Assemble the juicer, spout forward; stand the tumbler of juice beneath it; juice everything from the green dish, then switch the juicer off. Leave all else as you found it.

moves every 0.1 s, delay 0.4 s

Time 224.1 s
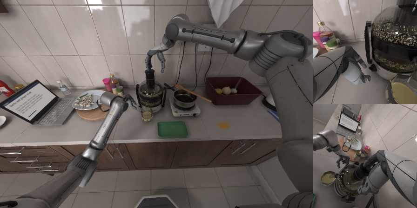C544 R498569392500600500411500546068t512509634i524593636m507593636r489593631e590529327 L461636386549587510520500402014t515471634i516428636m506453580r489456571e418634281 E497543

hold
hold
hold
hold
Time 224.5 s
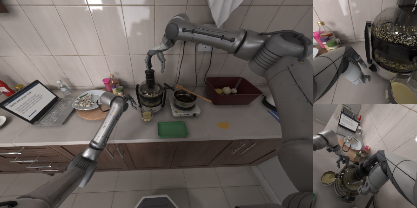C544 R498569392500600500411500546068t512509634i524593636m506593635r489593631e590529327 L461636386549587510520500402014t515471634i516428636m506453580r489456571e418634281 E497543

hold
hold
hold
hold
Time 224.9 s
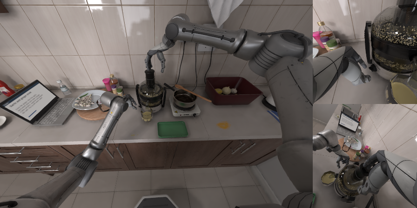C544 R498569392500600500411500546068t512509634i524593636m506593635r489593631e590529328 L461636386549587510520500402014t515471634i516428636m506453580r489456571e418634281 E497543

R500502498
R500505498501500500500
R500505499
R500503499
